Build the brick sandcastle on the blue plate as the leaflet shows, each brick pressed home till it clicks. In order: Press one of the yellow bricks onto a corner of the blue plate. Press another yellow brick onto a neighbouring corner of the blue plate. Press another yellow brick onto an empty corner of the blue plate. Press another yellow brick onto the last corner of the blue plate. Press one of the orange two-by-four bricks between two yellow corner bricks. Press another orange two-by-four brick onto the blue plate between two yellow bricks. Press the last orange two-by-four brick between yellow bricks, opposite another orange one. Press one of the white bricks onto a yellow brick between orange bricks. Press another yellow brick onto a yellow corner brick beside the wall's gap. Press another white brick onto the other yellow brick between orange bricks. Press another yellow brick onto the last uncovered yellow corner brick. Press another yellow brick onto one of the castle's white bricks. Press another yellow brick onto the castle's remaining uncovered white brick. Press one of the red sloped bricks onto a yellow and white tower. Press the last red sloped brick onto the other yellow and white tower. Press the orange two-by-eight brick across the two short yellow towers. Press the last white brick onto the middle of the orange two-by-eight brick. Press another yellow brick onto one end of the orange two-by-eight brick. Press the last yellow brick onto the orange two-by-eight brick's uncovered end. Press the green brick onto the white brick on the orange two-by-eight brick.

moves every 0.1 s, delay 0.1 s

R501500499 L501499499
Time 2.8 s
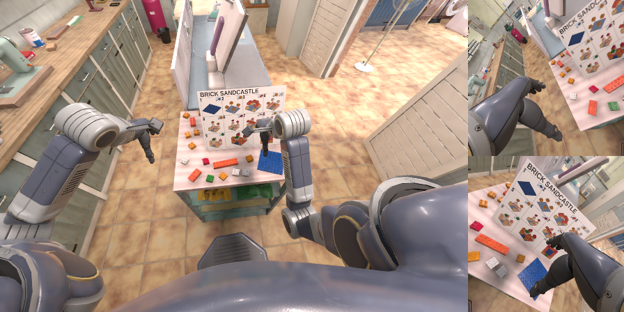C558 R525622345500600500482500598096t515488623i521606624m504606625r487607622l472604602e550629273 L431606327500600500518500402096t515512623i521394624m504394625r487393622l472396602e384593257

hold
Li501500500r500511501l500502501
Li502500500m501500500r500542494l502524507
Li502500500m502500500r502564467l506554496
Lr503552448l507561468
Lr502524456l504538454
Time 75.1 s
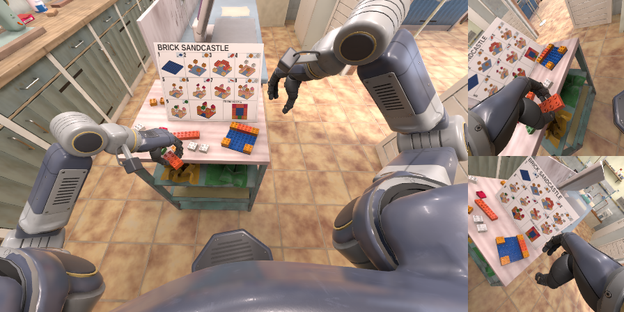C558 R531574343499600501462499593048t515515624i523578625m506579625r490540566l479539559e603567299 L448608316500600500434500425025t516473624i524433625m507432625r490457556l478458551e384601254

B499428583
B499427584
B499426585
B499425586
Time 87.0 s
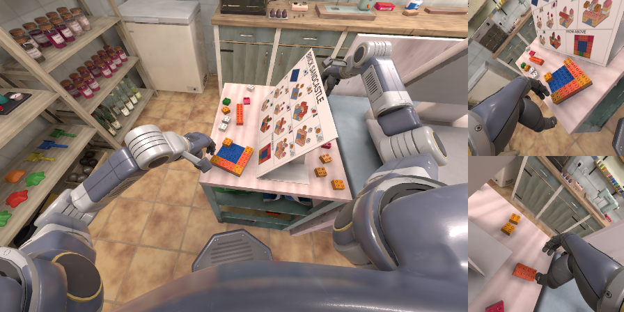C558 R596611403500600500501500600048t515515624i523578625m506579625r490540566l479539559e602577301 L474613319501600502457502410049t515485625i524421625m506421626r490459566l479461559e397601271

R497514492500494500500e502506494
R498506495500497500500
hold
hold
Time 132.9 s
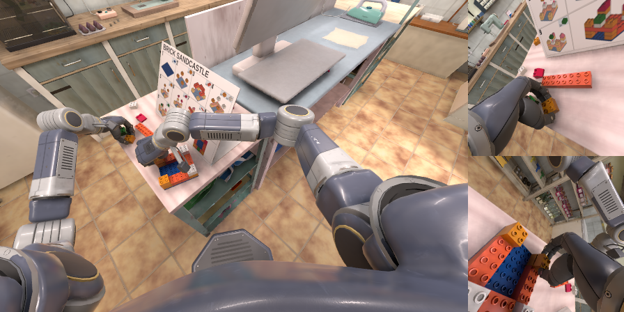C558 R429623324481590539411500455025t513527624i522567625m505567625r490543556l478541551e538579324 L387629354500600500495500400027t515474624i524432625m506432625r490460566l479461559e391604255

R502513500m501480491 L501498500t504462483i497522493m499520492r500500497l501500497
R503512500 L501492500m499521491r500500497
R503512500499500498500t507539483i499480493 L500485500l501499498
L500476501r499500497l500500498
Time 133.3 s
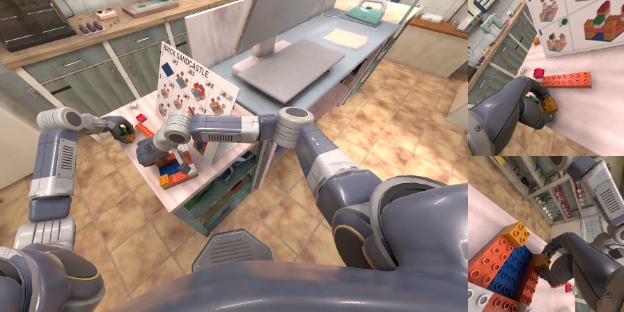C558 R429624324479589540410499455025t512527624i522567625m507567625r490543556l478541551e538580324 L387628354500600500495500400025t515472624i524432625m506432625r491460562l479461556e390603256

L501472500
L501484500m499519492r500499497l500500498
L501500500
L500505500
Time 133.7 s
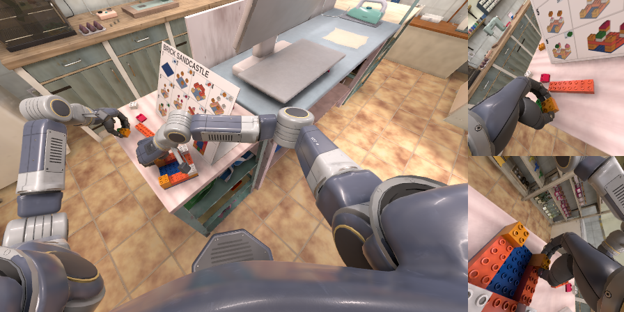C558 R429624324480590539410499456025t513527624i523566625m507567624r490543556l478541551e538580324 L387619354500600500495500400025t515473624i524433625m506432625r490460559l479460553e388600258

Lr499499498l500499499
hold
hold
Lr500498499l500499499
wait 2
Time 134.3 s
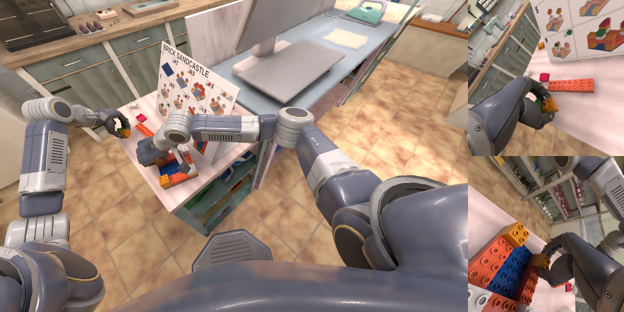C558 R429624324480590539410499456025t513527624i523566625m507567624r490543556l478541551e538580324 L387621354500600500495500400025t515473624i524433625m505432625r490457556l478458551e389600258

hold
R502505499500500499500t503521494i499490497m499490497e501497501 L506499499500502500500
R502500499500500500500t500499500i500499500m500499500e501497501 L513498497500505500500
R502499499t500499500i500501500m500501500 L523496493500510500500
R502499499t500498500i500503500m500502500 L531493489500515500500
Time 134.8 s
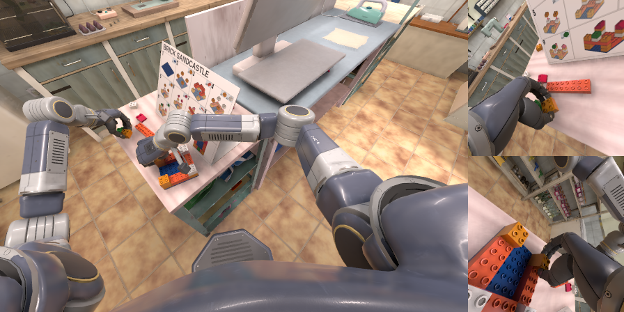C558 R429623324480590539410499456027t514525624i524567625m507567625r490543556l478541551e539579324 L390620353500600500492500400025t515473624i524433625m505432625r490457556l478458551e389600257

Rt500498500i500504500m500504500 L537492488500517500500e500500499
R501497499t500492500i500508500m500508500r500499502l500499501 L539491488500518500500e499498501
R501491499t501493500m500508500r500500504l501498505 L539490488500519500500
R501484496t501495500i500504500m499504500r500499503l500499504 L539490487500519500500
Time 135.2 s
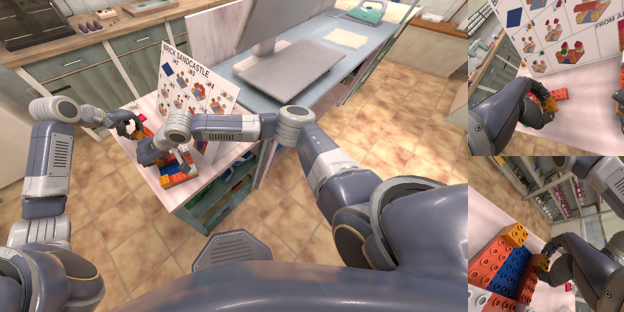C558 R429623324480590539410499456035t513522624i524572625m507572625r490543556l478541551e539579324 L404617349500600501468500405025t515473624i524433625m505432625r490457556l478458551e389601256

R506483480499504501500t501499500r500498506l500499503 L539489488500518500500
R512485463498508502500t501498500i500503500m500502500l500499504 L538489488499518499500
R519487455497510502500m500502500r500500503l501499504e508501501 L538489487499518499500
R526488454496511503500i500502500r500500502l501500504e508504499 L539490487500518500500
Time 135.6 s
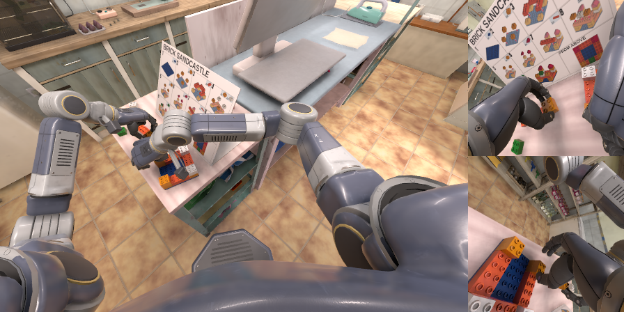C558 R432616316481590539408497461045t514517624i524576625m506577625r490540563l478539556e540577324 L421613344500600500443500418025t515473624i524433625m505432625r490457556l478458551e390601259

R535489459496512503500r500500502e516508499 L539491488500518500500
R542491466496512502500 L539492488500518500500
R547492476496511501500 L539494488500518500500
R551493484495511501500r500500501 L537498489500517500500e505496513
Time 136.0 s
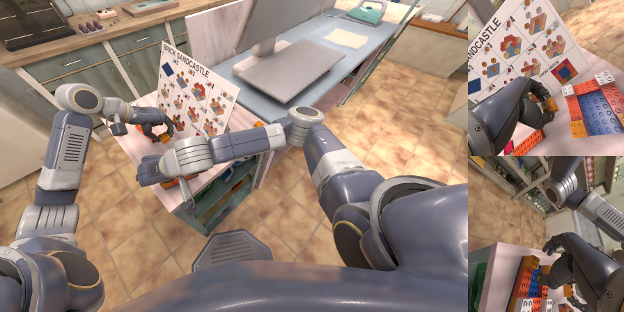C558 R446612299483591537403491478048t515515624i524578625m506578625r490541565l479539560e546580324 L437609339500600500423500436025t515473624i524433625m505432625r490457556l478458551e392599265

R555494493495511501500 L528507492500514499500
R556495501495511501500e553507488 L518514494500511499500
R554497509495511501500e560505482 L509515496
R553499515495511500500e565504473 L503511498
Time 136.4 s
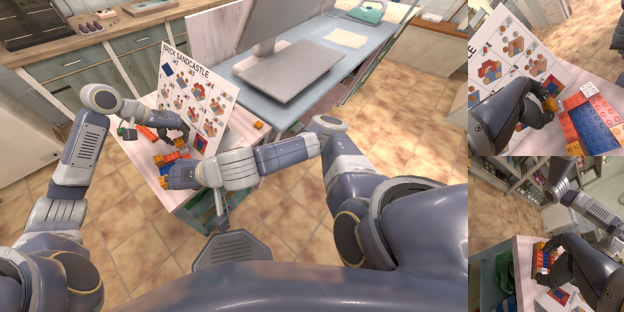C558 R468609295486593533401487495048t515515624i524578625m506578625r490540566l479539560e565585320 L449612336500600500411500454025t515473624i524433625m505433625r490457556l478458551e394600268

R552500521495511500500e567501463 L500506499500500500500
R550500525495511500500e565499456
R547501529495511500500e557497452
R544501533495511500500e547495452
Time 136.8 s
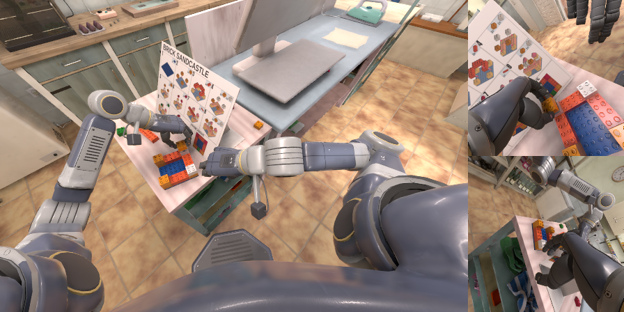C558 R491608304490595528402486512048t515515624i524578625m506578625r490540566l479539560e593586305 L450615335501600500410501456025t515473624i524433625m505433625r490457556l478458551e395601267

R542502536495511500500e536494456
R539503539495511500500e525495464
R536504542494511500500e515496476
R533505544494511500500e508496487
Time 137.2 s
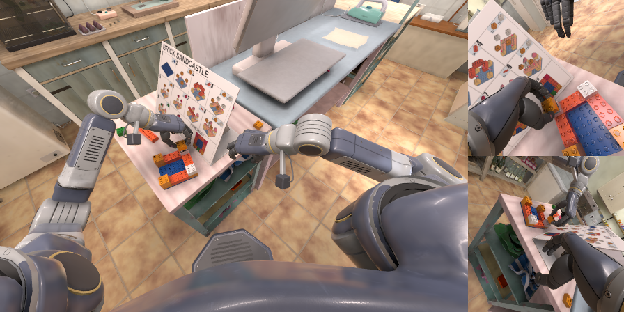C558 R509610320494597522405487529048t515515624i524578625m506578625r490540566l479539560e610584286 L450615336501600500410501456025t515473624i524433625m505433625r490457556l478458551e395601267

R529505547495511500500e503495498
R525505549495511500500
R520507550494511499500
R515507551494511499500
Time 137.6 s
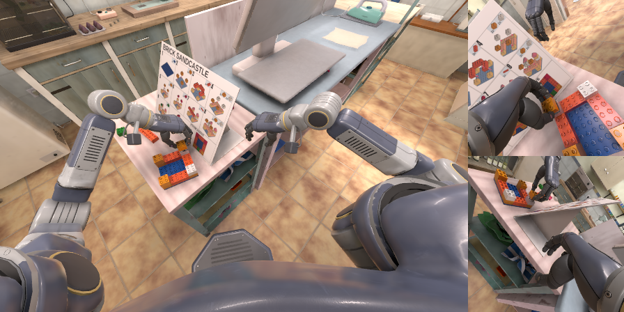C558 R522612340496599514411490545048t515515624i524578625m506578625r490540566l479539560e612582284 L450615336501600500410501456025t515473624i524433625m505433625r490457556l478458551e395601267

R510508552495510499500e486493528
R506508552495510499500e483491531
R501507545495509499500e481492530
R498506536497507499500e482493525 Li497522491m501519492
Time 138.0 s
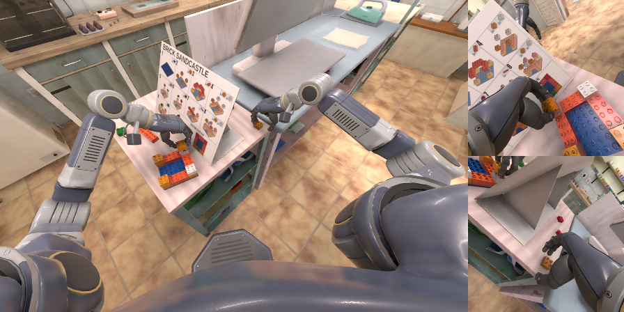C558 R527616363499600504419497559048t515515624i524578625m506578625r490540566l479539560e606579295 L450615335500600500410500456025t515473624i524433625m505433625r490457556l478458551e395601267

R497505524498505499500e486497517
R498504512e492499509
R499502504e496501504
hold
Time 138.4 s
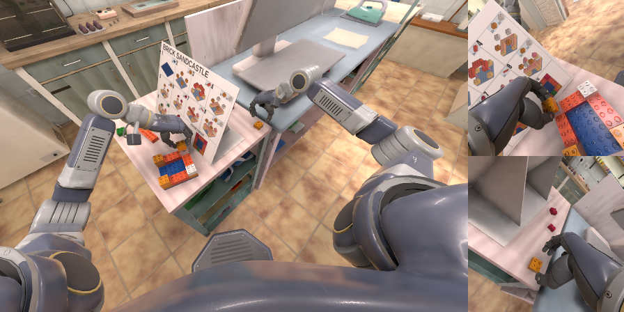C558 R526618374500600500424500565048t515515624i524578625m506578625r490540566l479539560e600578303 L450615335501600500410501456025t514473624i524433625m507432625r490457556l478458551e395601267

hold
hold
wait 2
R499500498 L499500499
Lt506461482i497520493
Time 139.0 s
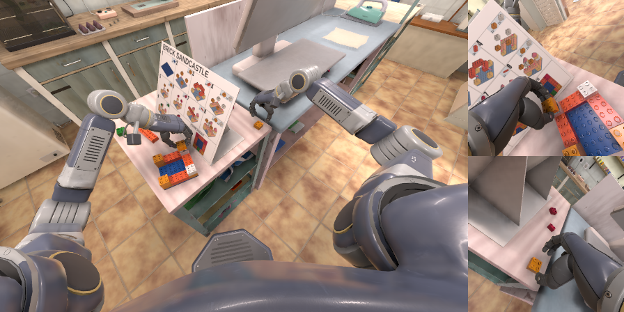C558 R526619374500600500424500565048t515515624i524578625m506578625r490540566l479539560e600578303 L450615335501600500410501456025t514473624i524434625m508432625r490457556l478458551e395601267

R499499499
hold
hold
R500509499500501500500 L500502498500499501500
R500518499500502500500t500503500i500497500m500497500 L500504499
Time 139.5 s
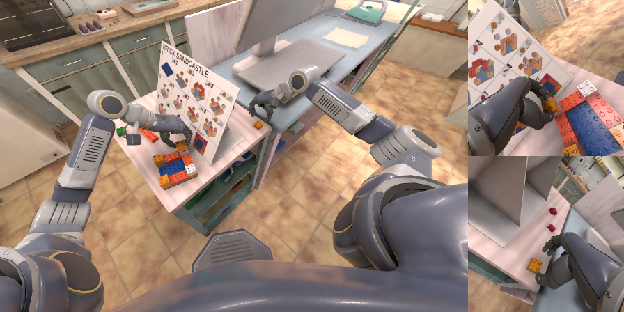C558 R526619374500600500424500565048t515515624i524578625m506578625r490540566l479539560e600578303 L449615335500600500411500455025t514473624i524433625m508432625r490457556l478458551e395601267

R500521499t500507500r500500499l500500499 L501505501500499500500
R500519500t500503500m500497500r500499500l500499500 L501505502
R499515499t500509500i500490500m500490500l500499500 L499503499t507461482i497521492m498519492
R499508499t500510500i500488500m500488500r500500501l500500501 L498501496
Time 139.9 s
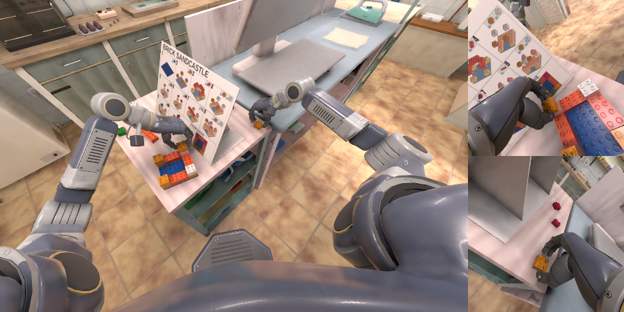C558 R526628375500600500425500566040t515520624i524575625m506575625r490540566l479539559e599582302 L449617336500600500411500454025t515473624i524433625m508432625r490457556l478458551e395602266

R500503499t500510500i500488500m500488500 L500500498
Rt500501500i500499500m500499500 L503501502
Rt501515496i499494498m500493497r500500498l500500498 L502505502
Rt503531488i498487495m499487493r500500497l501500497 L500508500
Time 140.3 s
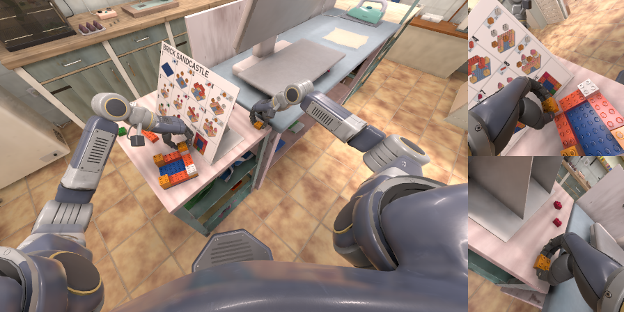C558 R526629375500600500425500566029t515524625i524567626m507567626r490540566l479539560e599584302 L450617336500600500411500454025t515473624i524433625m507433625r490457556l478458551e395602267

R500500499t505540482i497480493m499481491 L499511499
R500498499r500500497l501501497 L498512498
R499492500t505539483i497478493m499479491r500500497 L498513498t505461482i497520493
R499485501l500500498e502490503
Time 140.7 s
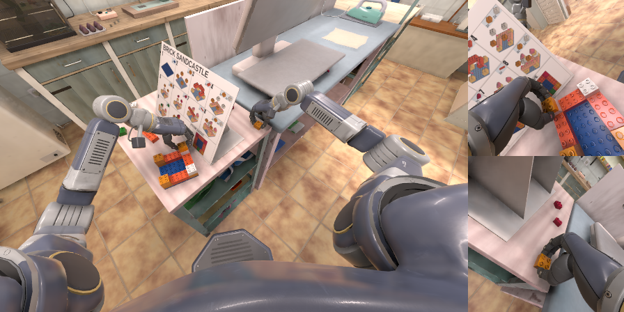C558 R525629375500600500425500566025t515527624i523567625m507567625r490540563l479539556e598584302 L449619337501600501411501454025t515473624i524433625m507433625r490457556l478458551e395604266

R499476500i498478492r500500497l500500498e503486504
R499473500e503486504
R499485500t504537483i498479492m499480491r500500497l500501498
R499500500t504537484i497480493m499481492l500501498
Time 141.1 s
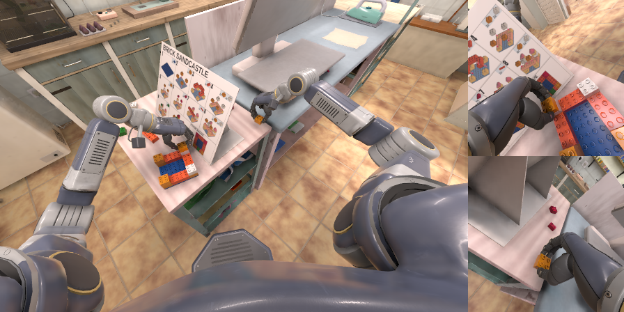C557 R525619375500600500425500566025t515527624i524566625m507567625r491540560l479540554e599579304 L449619337501600501411501454025t515473624i524433625m507433624r490457556l478458551e395604266

R499505500
Rt504536485i497481494r499501498l500501498
Rt504535485
hold
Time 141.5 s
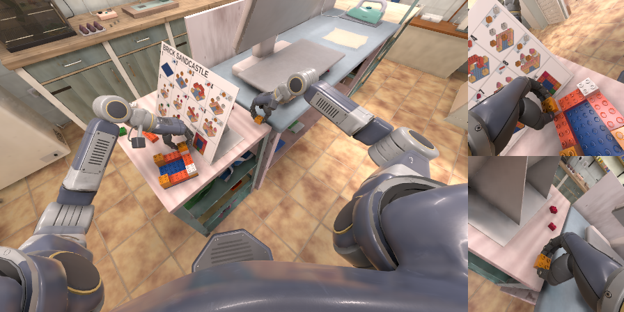C558 R525621375500600500425500566025t515526624i524567626m508567625r490541557l479541552e599579304 L449618337501600501411501454025t515473624i524433625m507433624r490457556l478458551e395604266

Ri498481493m498482492r500502499
hold
Rt504534486i498482493
R498500501
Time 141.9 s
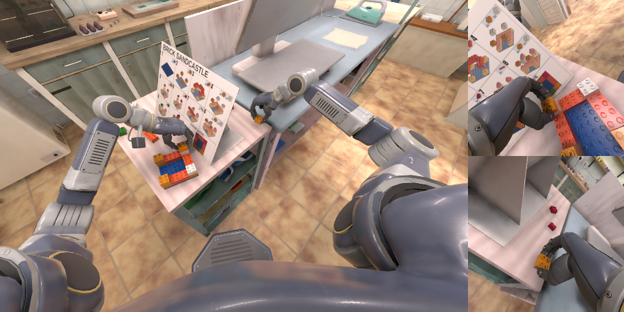C558 R525621375500600500425500566025t515526624i524566625m507567625r490542556l478541551e599579304 L449618337501600501411501454025t515473624i524433625m507433624r490457556l478458551e395604266

hold
R499499501t504535485i497482494
hold
Rt504536485i497481494m498481492
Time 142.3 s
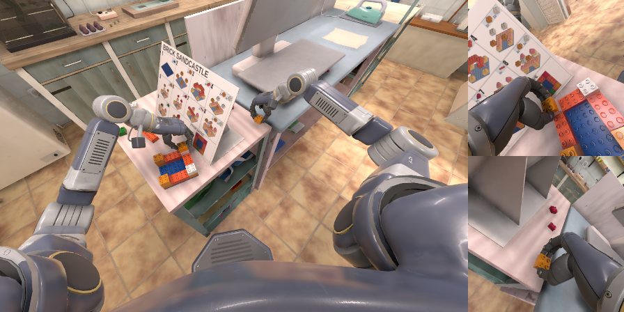C558 R525620375500600500425500566025t515526624i524566625m507567625r490542556l478541551e599579304 L449618337501600501411501454025t515473624i524433625m507433624r490457556l478458551e395604266

R501498497500501500500 L499509499t502479494i498510498m499510497
R505495491500502500500 L499503498500500500500t500499500i500501500m500501500
R510489481500502500500 L499500498t500501500i500499500m500499500
R512482467500503500500e520493479 L499500498t500502500i500498500m500498500
